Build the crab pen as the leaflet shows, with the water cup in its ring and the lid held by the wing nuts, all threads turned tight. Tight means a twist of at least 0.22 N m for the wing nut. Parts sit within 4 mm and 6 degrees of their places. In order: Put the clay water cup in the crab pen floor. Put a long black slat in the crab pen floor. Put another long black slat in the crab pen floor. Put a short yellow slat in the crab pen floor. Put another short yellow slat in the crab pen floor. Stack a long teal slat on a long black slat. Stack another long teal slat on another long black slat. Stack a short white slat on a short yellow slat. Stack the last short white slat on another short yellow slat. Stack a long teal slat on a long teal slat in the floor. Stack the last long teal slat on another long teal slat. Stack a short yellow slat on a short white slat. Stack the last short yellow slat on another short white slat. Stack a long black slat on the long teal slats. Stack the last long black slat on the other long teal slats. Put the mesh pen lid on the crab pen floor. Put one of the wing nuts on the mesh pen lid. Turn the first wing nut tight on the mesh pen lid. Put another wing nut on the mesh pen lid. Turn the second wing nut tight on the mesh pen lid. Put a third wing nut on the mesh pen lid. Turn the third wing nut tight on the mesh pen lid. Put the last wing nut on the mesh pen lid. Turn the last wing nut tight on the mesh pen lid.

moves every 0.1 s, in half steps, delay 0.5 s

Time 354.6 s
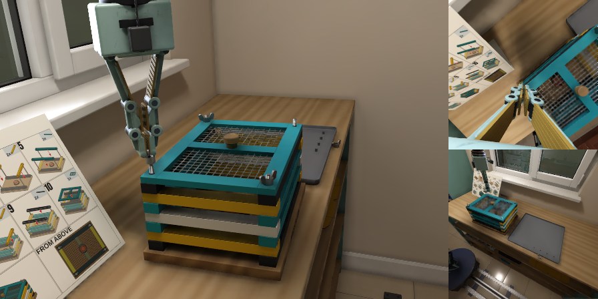C521 R461566430500600500591500541002e509384386

R500510500
R500512500
R500512500
hold
R500500500
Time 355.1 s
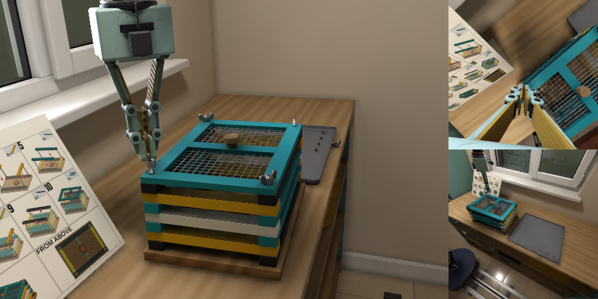C521 R461569430500600500591500541002e508385387

hold
hold
hold
hold
hold
R500500500500500500538
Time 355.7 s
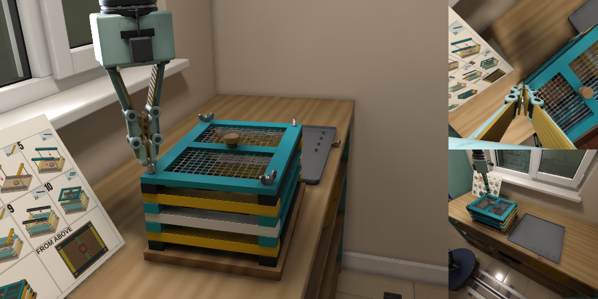C521 R461570430500600500591500540002e507386388

hold
hold
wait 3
R502500499
R505502488
R511504478
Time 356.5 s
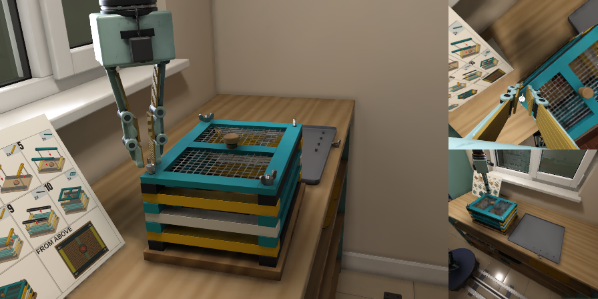C521 R461570430500600500591500540026e507386388

R512504471
R511504474502494499500
R507504483502466499500
R503502494500436500500
R500500500498420501500
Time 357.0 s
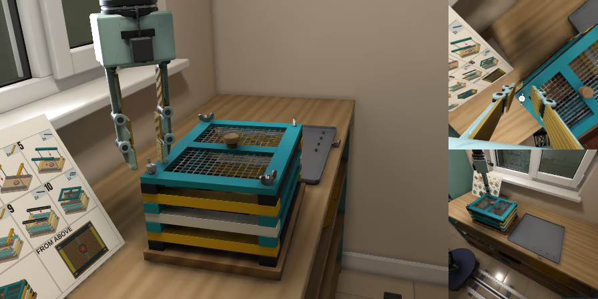C521 R461571429500600499591500540044e507386388

R498500501498416501500
R500500500500416500500
R500500500500416500500
R500500500500416500500
R500500500500416500500
